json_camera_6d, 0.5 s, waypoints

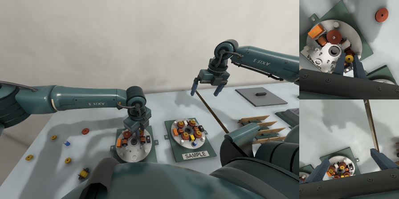R 280 -32 511, -1 73 68, 100 2 0, 110. L -45 148 465, 0 73 68, 65 -52 56, 21. Base. Camera 1299, 0 -74 -68
{"right": {"position": [0.280, -0.032, 0.511], "rotation": [0.009, -0.680, 0.733, 1.000, 0.015, 0.001], "gripper": 0.110}, "left": {"position": [-0.045, 0.148, 0.465], "rotation": [-0.759, -0.441, 0.479, 0.651, -0.518, 0.555], "gripper": 0.021}, "base": [0.000, 0.000, 0.000]}

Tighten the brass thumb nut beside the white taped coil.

{"right": {"position": [0.280, -0.032, 0.511], "rotation": [0.000, -0.680, 0.733, 1.000, 0.008, 0.008], "gripper": 0.110}, "left": {"position": [-0.045, 0.147, 0.465], "rotation": [0.269, -0.659, 0.703, 0.963, 0.179, -0.201], "gripper": 0.013}, "base": [0.000, 0.000, 0.000]}
